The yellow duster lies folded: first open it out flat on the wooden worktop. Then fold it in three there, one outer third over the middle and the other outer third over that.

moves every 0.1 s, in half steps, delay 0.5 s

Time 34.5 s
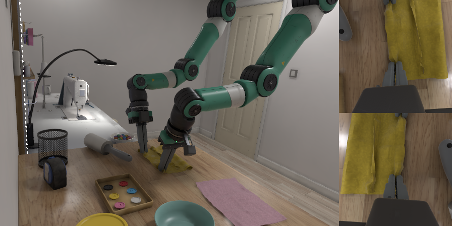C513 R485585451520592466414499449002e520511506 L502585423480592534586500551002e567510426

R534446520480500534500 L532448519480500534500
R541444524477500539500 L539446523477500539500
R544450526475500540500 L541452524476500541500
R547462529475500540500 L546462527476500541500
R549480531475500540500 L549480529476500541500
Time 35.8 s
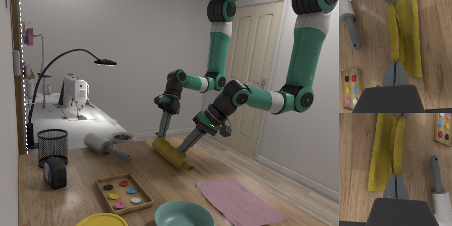C513 R501573461479579442426448456002e562521537 L517574431440579510574551544002e614521447

hold
hold
hold
R500500500500500500510 L500498500500500500510
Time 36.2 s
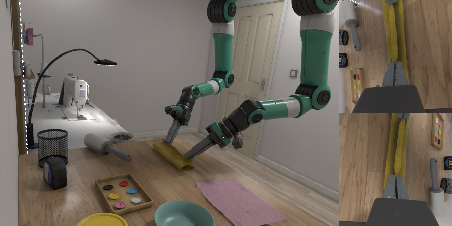C513 R507580464465566434438430463002e570518545 L523580434425567501562569536002e625519449

R500498500500500500514 L502496499500500500514
R502496501 L502494501
R502492501501500498509 L502492501500500500512
R502486501504500493500 L502488501504500493500
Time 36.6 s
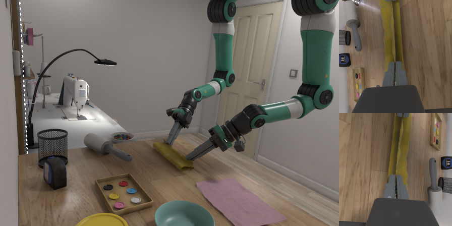C513 R507580464464565433439429464002e570518545 L523580434424565501561571536002e625519449

R502478499510500483500 L501480502510500483500
R500476500516500473500 L500476500517500471500
R498476499521500463500 L498476499521500463500
R488486495524500459500 L490486492524500459500
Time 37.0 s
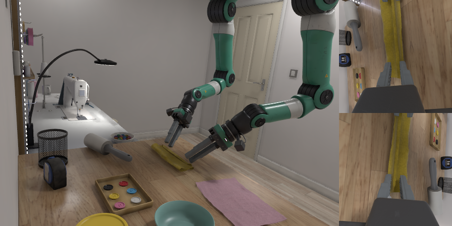C513 R507580464464565433439429464019e570518545 L523580434424565501561571536019e625519449

R479494489526500458500 L480494487524500459500
R471504485526500458500 L471504483524500459500
R469510483526500458500 L470508481524500459500
R476518486525500460500 L476518486522500459500
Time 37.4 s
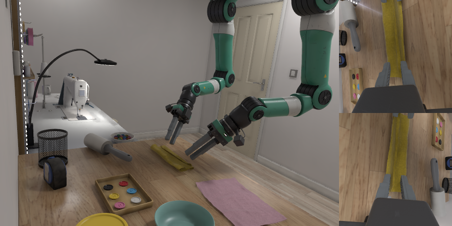C513 R507577464472573438431440459019e568519543 L523576435433574506569560541019e622520449

R483524490523500463500 L485526489523500461500
R493538496522500465500 L493538496520500464500
R498544499519500468500 L498544499519500468500
R500536500513500478500 L499534498513500478500
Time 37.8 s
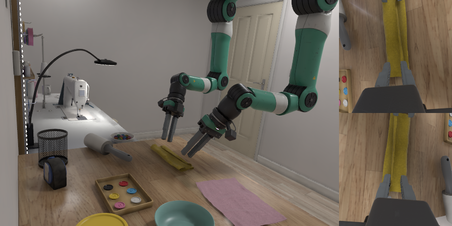C513 R504576462488584448421460453019e560522534 L520576433449585515579540547019e610522445

L500520500
hold
hold
hold
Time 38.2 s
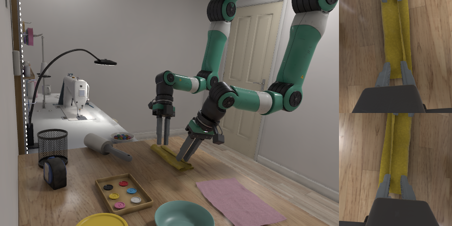C513 R501582461509591460415486450019e543521522 L517581431469591527585514550019e591521438

hold
R499482502501500496504 L503482497501500498504
R498462507502500493511 L505462497505500495511
R496444509502500491500 L508444492507500494500
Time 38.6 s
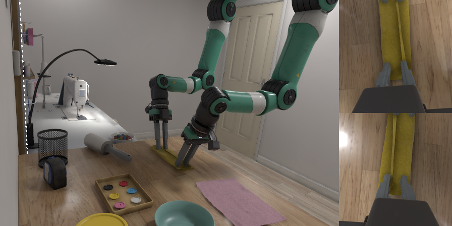C513 R501584461513592463414492449019e540521520 L517584431474592530586508551019e588520436

R498436515500500494515 L512436491507500496516
R502432524498500494500 L520432491504500501500
R509428533495500497517 L533428491503500503517
R518424547492498500500 L550424493502500508500
R526420561489498505525 L567420495503500512525
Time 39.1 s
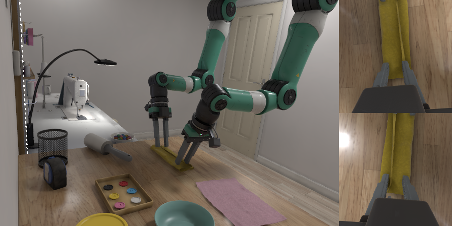C513 R501580462516592463414494449030e539520519 L518579431476592531586505551030e587520435

R536416575483500513500 L584416497501498518500
R540418583480502518500 L591418499498498523500
R533440564483502515500 L573440502497498519500
R522466536 L542466502
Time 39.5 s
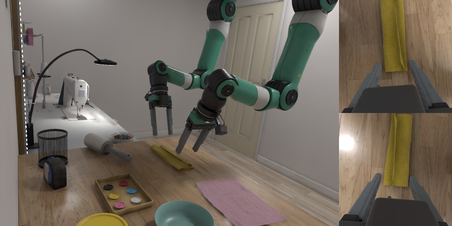C513 R502568466517591461414495450058e541521521 L522568429475591533586505551058e590520436

hold
hold
R500500500500500500500
hold
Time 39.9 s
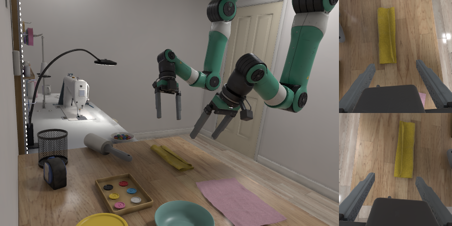C513 R507556477511588454414485451080e549522527 L534556428466588533584514552080e599522439

hold
R500500500
hold
hold
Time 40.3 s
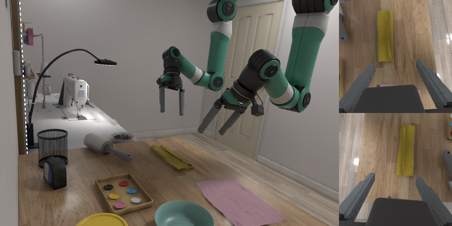C513 R508554480509587451415481451080e554522529 L537554428463587532584517552080e603522442

hold
hold
hold
hold
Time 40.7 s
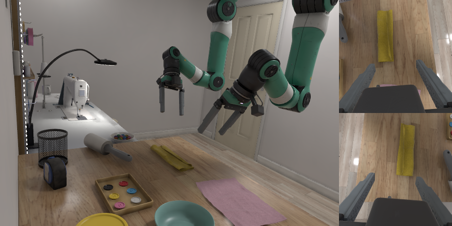C513 R508554480509587451415481451080e554522529 L537554428463587532584517552080e603522442

hold
hold
hold
hold
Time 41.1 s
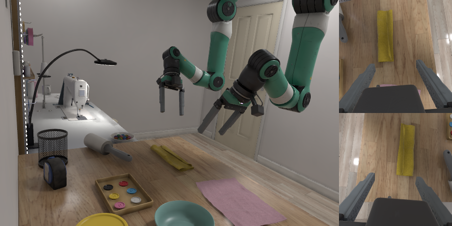C513 R508554480509587451415481451080e554522529 L537554428463587532584517552080e603522442

done
